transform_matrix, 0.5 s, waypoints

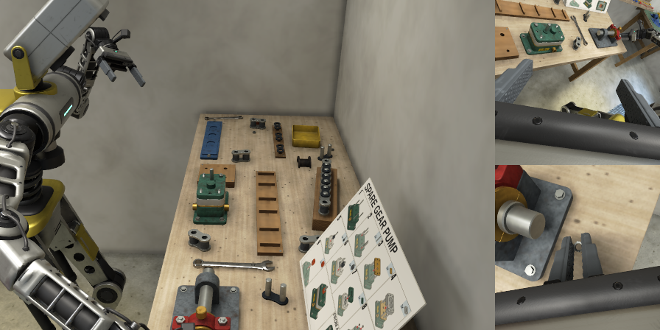R 465 -585 39, 54 30 -79, 48 -88 0, 12. L 220 271 350, 54 -70 -47, -59 -71 37, 110. Base. Camera 519 -1202 826, 5 88 -47, 100 -5 2
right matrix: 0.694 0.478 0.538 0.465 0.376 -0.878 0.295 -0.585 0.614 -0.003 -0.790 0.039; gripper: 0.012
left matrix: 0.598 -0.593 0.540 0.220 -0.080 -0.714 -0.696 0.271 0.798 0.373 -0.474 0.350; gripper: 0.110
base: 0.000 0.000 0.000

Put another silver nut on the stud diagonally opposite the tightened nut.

right matrix: 0.688 0.503 0.523 0.463 0.398 -0.864 0.308 -0.565 0.607 -0.004 -0.795 0.132; gripper: 0.000
